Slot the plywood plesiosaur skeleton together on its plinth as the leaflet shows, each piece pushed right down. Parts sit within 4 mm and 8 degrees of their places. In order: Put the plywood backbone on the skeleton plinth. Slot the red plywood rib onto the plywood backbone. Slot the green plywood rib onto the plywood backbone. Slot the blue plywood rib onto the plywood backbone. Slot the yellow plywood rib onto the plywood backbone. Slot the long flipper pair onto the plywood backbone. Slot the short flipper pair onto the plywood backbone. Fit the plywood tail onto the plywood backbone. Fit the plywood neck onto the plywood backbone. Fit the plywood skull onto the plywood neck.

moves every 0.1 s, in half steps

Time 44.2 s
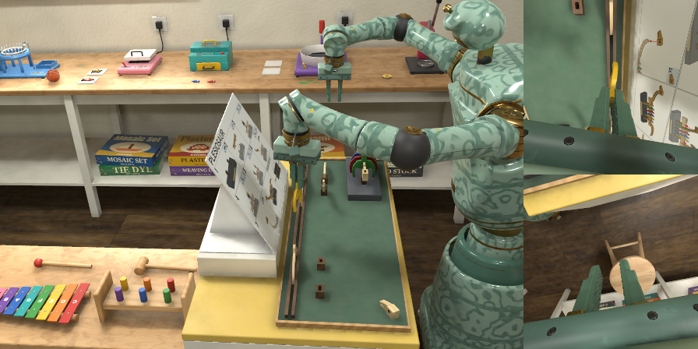C530 R554690709499600500401499511024e617639745 L514689565500600498407500538005e572642523

L548450571500536500500
L557476582499536498500
L561492589499536498500
L564498592500536500500
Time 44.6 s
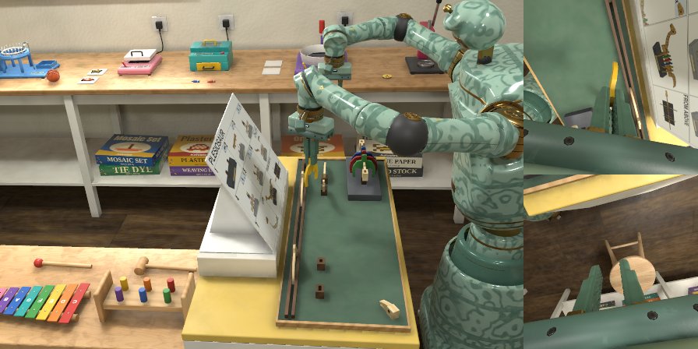C530 R554690709499600500401499511024e617639745 L524682581499600498421501561005e571637528

L564500592502536499500
L563500590501536497500
L562500593501536497500
L562500593500536500500
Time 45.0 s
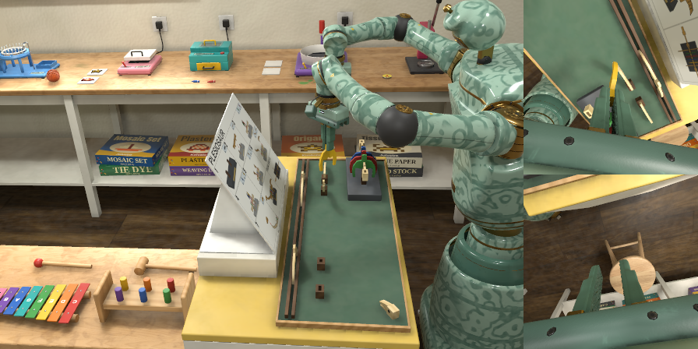C530 R554690709499600500401499511024e617639745 L537682601499600498440501580005e568636537

L561500591500536500500
L563500590502536499500
L563500590502536499500
L561500591502534499500
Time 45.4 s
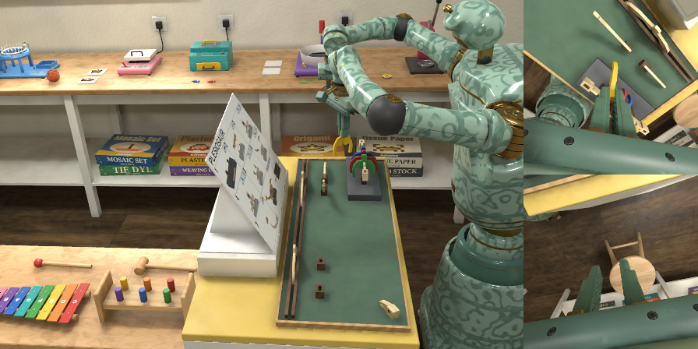C530 R554690709499600500401499511024e617639745 L550682621499600498463501593005e565635551

L561500591500536500500
L561502591500536500500
L559516586502536499500
L553536577502534499500
